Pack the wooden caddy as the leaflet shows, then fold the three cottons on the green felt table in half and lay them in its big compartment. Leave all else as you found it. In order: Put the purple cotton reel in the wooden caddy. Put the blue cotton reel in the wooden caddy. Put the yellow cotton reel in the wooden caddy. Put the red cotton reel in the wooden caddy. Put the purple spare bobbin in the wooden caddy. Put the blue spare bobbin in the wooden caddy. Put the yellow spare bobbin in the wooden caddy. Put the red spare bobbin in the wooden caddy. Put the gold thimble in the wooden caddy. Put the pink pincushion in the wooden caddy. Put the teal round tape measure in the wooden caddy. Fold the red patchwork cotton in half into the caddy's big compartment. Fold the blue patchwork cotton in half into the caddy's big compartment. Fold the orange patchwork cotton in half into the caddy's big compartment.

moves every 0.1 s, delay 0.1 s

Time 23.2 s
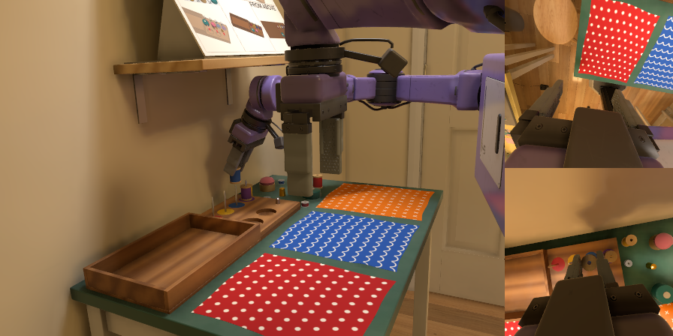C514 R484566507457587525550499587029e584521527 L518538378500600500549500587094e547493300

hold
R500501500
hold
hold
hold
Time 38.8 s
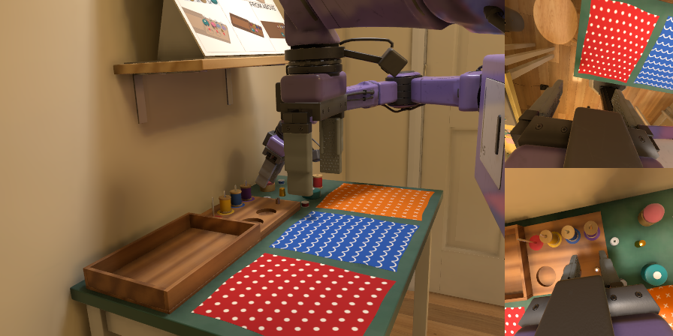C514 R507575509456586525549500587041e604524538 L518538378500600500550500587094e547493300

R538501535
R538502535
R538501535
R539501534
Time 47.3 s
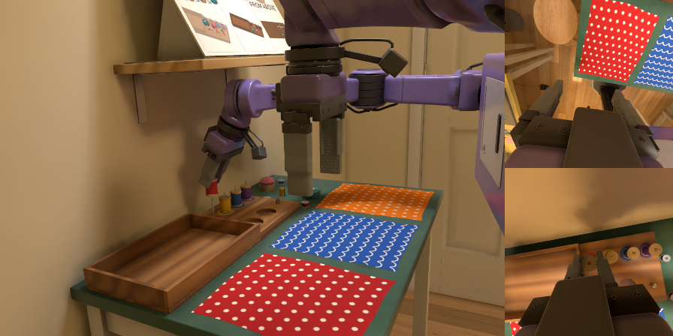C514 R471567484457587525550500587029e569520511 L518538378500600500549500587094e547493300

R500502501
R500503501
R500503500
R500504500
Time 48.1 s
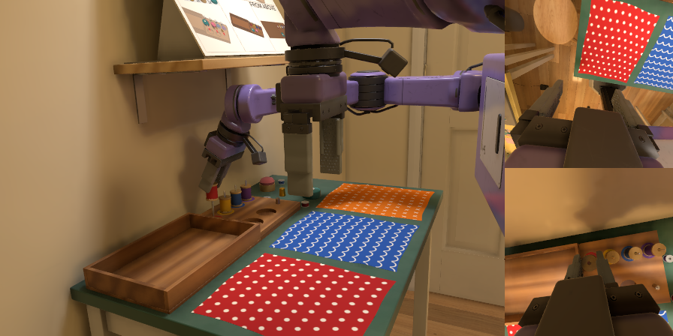C514 R471570484457587525550500587029e569522511 L518538378500600500550500587094e547493300

R500510500
R500513500
R500514500
R500516500
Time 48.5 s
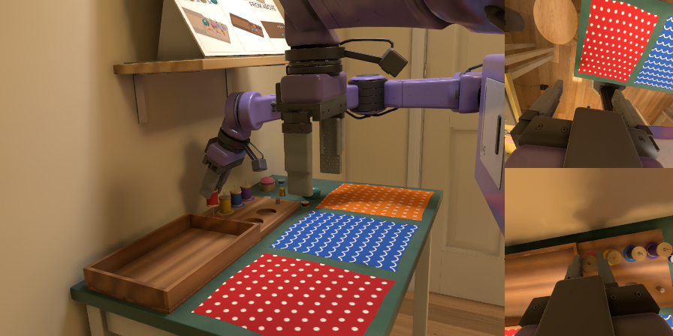C514 R471574485457587525550500587029e569524511 L518538378500600500550500587094e547493300

R500515500
R501514500
R501511500
R500507500
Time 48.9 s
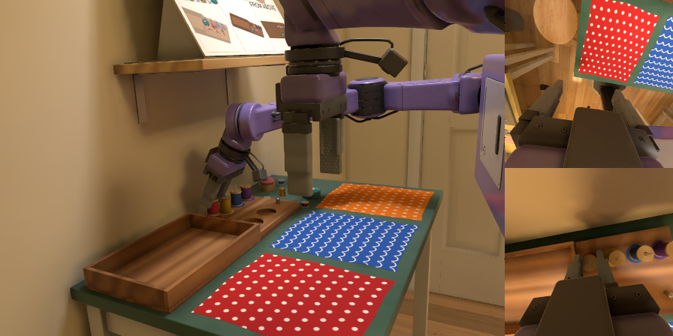C514 R471579484457587525550500587029e569526510 L518538378500600500549500587094e547493300

R500504500
R500503500
hold
R500501500
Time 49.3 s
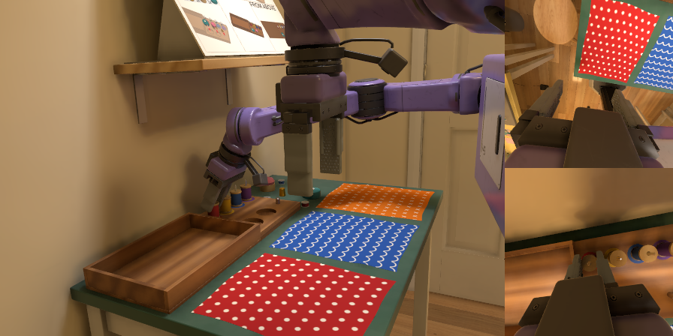C514 R471581485457587525550500587029e569526510 L518538378500600500549500587094e547493300

hold
hold
R500500500500500500510
R500500500500500500509
hold
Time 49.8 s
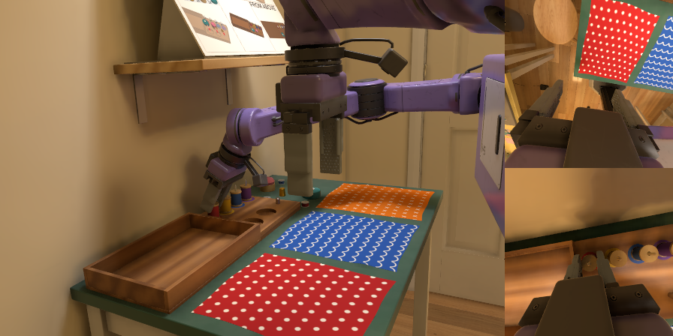C514 R471581485457587525550500587038e569526510 L518538378500600500549500587094e547493300

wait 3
R504497497e503502503
R509494495e505500506
R515490492e507497509
R519487491e506493509
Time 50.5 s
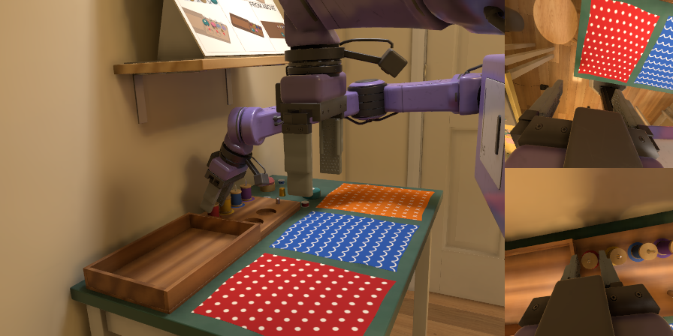C514 R473580483456587525550500587038e570526512 L518538378500600500549500587094e547493300

R523487495e511492514
R525489503500500500497e515493518
R526495519e522497524
R527500532e527499527
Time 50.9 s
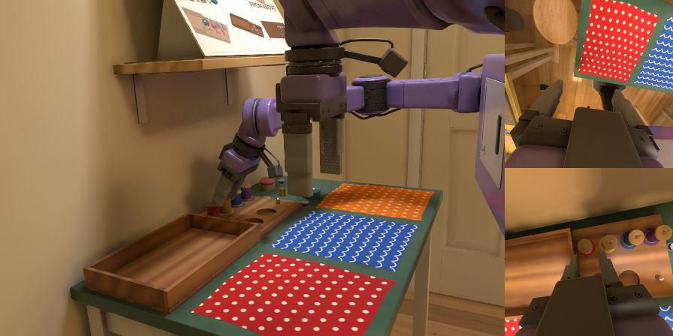C514 R482575482456586525549500587035e575524519 L518538378500600500549500587094e547493300

R527504542e534502530
R527505544500500499496e535501528
R526505544e534503524
R526504543e535502522
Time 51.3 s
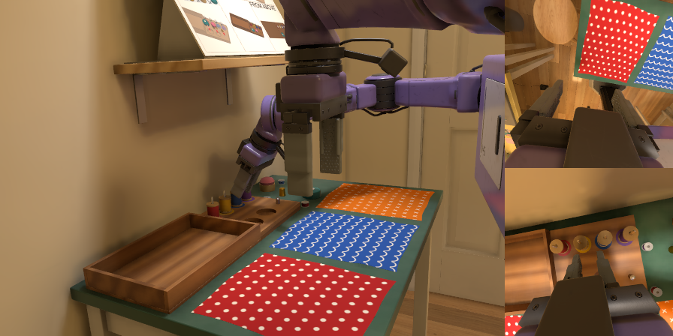C514 R491577497456586525549500587031e588525529 L518538378500600500550500587094e547493300

R525504541e534502519
R524505539500500500496e535503517
R521504535e530503513
R519504531
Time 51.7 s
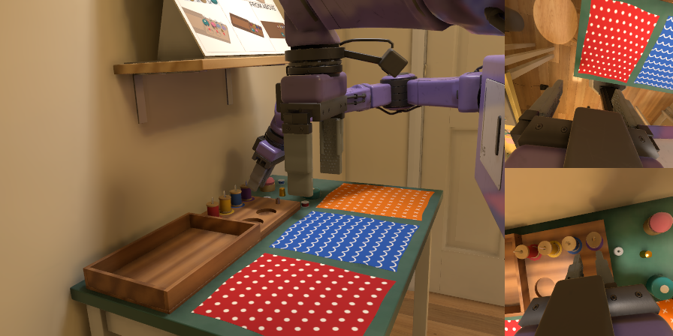C514 R500578512456586525549500587027e600526536 L518538378500600500549500587094e547493300

R515506526
R511509521
R506512516
R503513512
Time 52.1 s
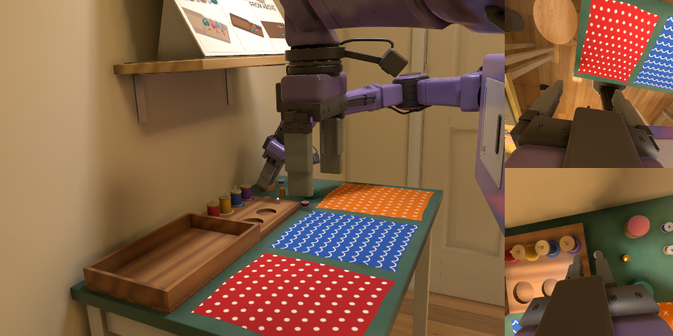C514 R505580522456586525549500587027e607526539 L518538378500600500549500587094e547493300

R501511508
R501508505
R501505503
hold
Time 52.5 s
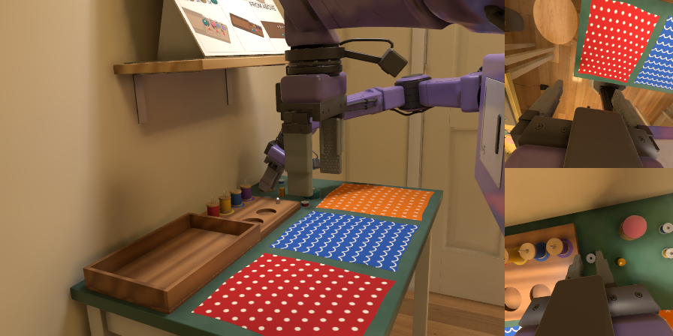C514 R505584525456586525549500587027e608527539 L518538378500600500549500587094e547493300

R500501501
hold
hold
R499502500500500500496
R499503500
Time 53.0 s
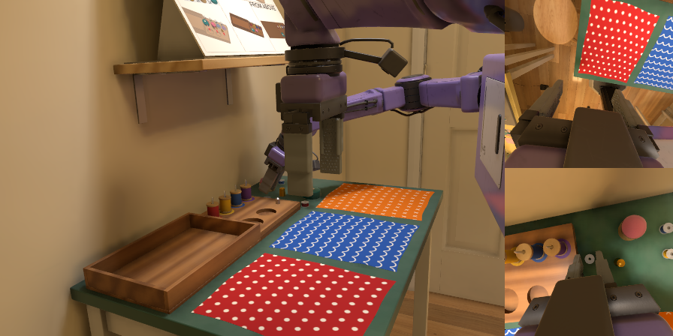C514 R505585525456586525549500587027e608527539 L518538378500600500549500587094e547493300

R499505501
R498506501
R498507501
R498507501
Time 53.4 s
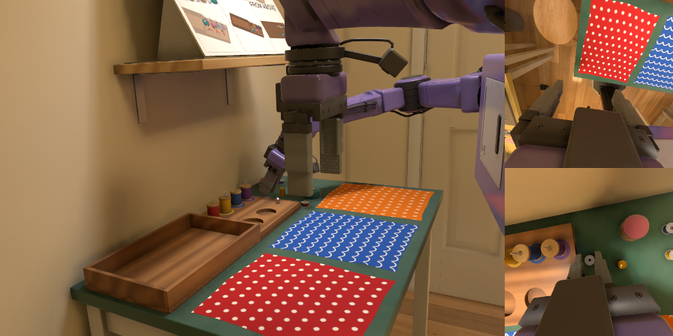C514 R504587525456586525549500587023e607528538 L518538378500600500549500587094e547493300

R499507501
R499508500
R499507500
R499506500
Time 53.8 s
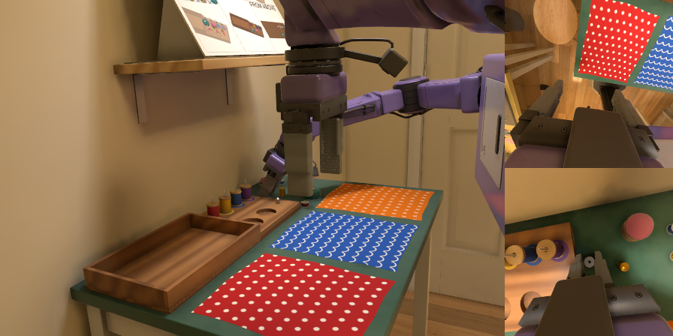C514 R504590526456586525549500587023e606529538 L518538378500600500549500587094e547493300

R500505501
R500504500
hold
hold
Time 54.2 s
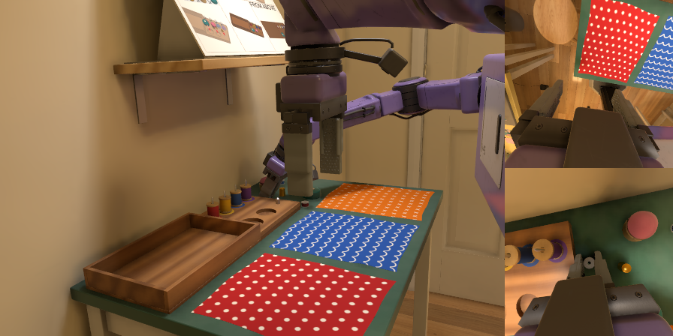C514 R504591526456586525549500587023e606529538 L518538378500600500549500587094e547493300

R500500501
R500500501500500500497
hold
R500500500500500500497
Re501504500
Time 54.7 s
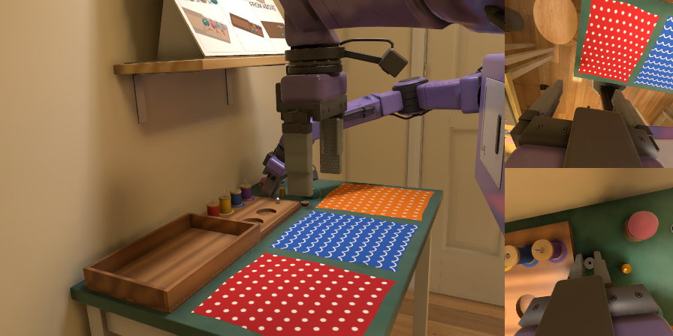C514 R504591526456586525549500587020e606529538 L518538378500600500549500587094e547493300

R500500500500500500497
R500500500500500500497
R500500500500500500497
R500500500500500500497
R500500500500500500497
R500500500500500500497
R500497500500500500497
R500491500500500500497
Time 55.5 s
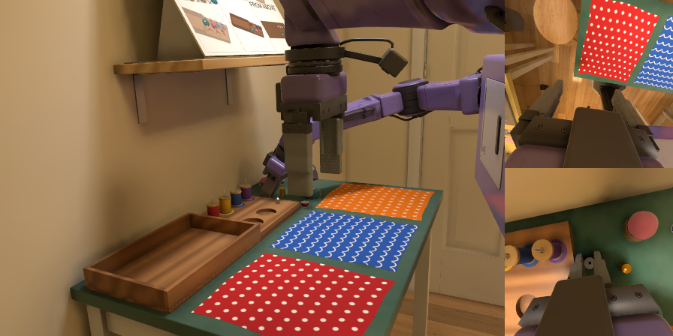C514 R504591526456586525549500587020e606530538 L518538378500600500549500587094e547493300

R500483500500500500497
R500475499500500500497
R499468499500500500497
R497462498500500500497
